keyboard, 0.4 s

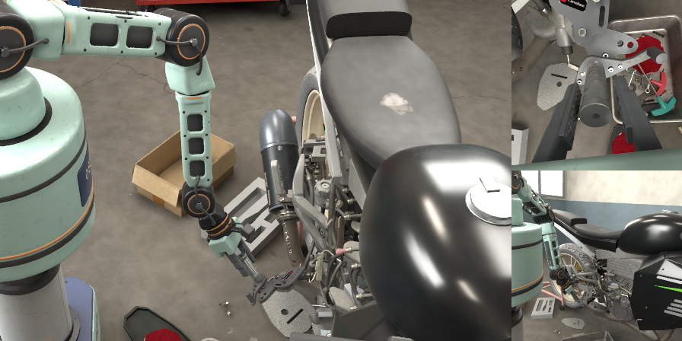R 40 1422 1249, 54 82 -20, -32 -3 -95, 34. Camera 1771, 2 66 75, 100 -4 0

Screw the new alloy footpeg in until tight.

> s1 k25 q39 j10
